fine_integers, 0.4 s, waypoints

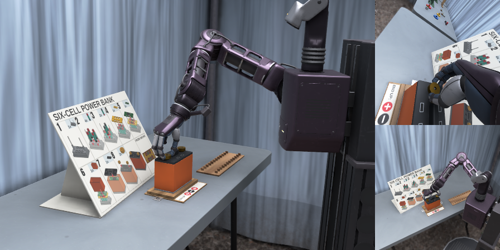R 457 40 123, -1 0 -100, 77 63 -1, 19, tips 13 26 104, 20 58 105, 5 57 104, -8 34 54, -18 32 49. Base. Camera 356 1251 505, 4 -97 -23, -100 -4 3
45695,4014,12336,-13439,-28335,111,1894,1252,2559,10358,1984,5767,10483,501,5660,10419,-801,3397,5394,-1772,3250,4875,0,0,0

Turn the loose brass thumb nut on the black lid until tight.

45736,4143,12404,-24099,-20005,26,332,1379,3728,9978,1889,5037,10406,501,5160,10319,-797,3393,5058,-1714,3248,4573,7,6,1
